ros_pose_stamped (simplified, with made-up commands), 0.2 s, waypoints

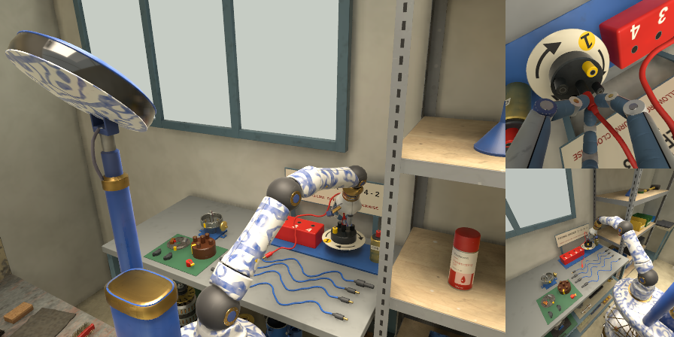R 716 -90 145, 40 27 -88, 70 52 48, 10, tips 0 -9 144, 11 10 146, -13 8 146. Base. Camera -582 -553 879, 78 52 -36, 53 -84 -5
pose: {position: {x: 0.7156, y: -0.0897, z: 0.1453}, orientation: {x: 0.438, y: 0.864, z: 0.218, w: 0.120}}
gripper: {position: 0.0096}
thumb: {thumb_x: 0.0000, thumb_y: -0.0091, thumb_z: 0.1437}
index: {index_x: 0.0109, index_y: 0.0095, index_z: 0.1457}
middle: {middle_x: -0.0125, middle_y: 0.0080, middle_z: 0.1457}
base: {forward: 0.0000, left: 0.0000, turn_left: 0.000}

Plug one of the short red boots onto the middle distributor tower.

pose: {position: {x: 0.7147, y: -0.0896, z: 0.1489}, orientation: {x: 0.439, y: 0.864, z: 0.215, w: 0.117}}
gripper: {position: 0.0241}
thumb: {thumb_x: 0.0000, thumb_y: 0.0128, thumb_z: 0.1289}
index: {index_x: -0.0210, index_y: -0.0121, index_z: 0.1170}
middle: {middle_x: 0.0203, middle_y: -0.0115, middle_z: 0.1186}
base: {forward: 0.0000, left: 0.0001, turn_left: 0.000}
